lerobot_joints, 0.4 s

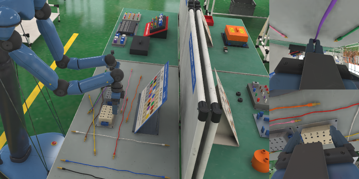R joints -13 32 79 0 -111 13, 600 -94 88, 0 0 -100, 0 -100 0, 94. L joints 10 10 90 -43 -87 -108, 508 444 34, 6 70 -71, -100 10 1, 9. Torso joints 657. Base. Camera 800 -1505 1189, -6 83 -56, 99 11 6
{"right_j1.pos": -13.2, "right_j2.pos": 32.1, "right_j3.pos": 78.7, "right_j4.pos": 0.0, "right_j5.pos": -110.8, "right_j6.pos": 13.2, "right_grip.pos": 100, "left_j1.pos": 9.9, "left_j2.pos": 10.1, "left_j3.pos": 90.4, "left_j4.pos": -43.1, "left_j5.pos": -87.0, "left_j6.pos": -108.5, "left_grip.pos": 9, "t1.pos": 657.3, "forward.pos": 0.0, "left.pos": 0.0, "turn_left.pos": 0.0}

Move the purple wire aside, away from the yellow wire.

{"right_j1.pos": -13.2, "right_j2.pos": 32.1, "right_j3.pos": 78.7, "right_j4.pos": 0.0, "right_j5.pos": -110.8, "right_j6.pos": 13.2, "right_grip.pos": 100, "left_j1.pos": 17.6, "left_j2.pos": 12.3, "left_j3.pos": 86.0, "left_j4.pos": -41.5, "left_j5.pos": -80.3, "left_j6.pos": -112.0, "left_grip.pos": 0, "t1.pos": 657.3, "forward.pos": 0.0, "left.pos": -0.1, "turn_left.pos": 0.0}
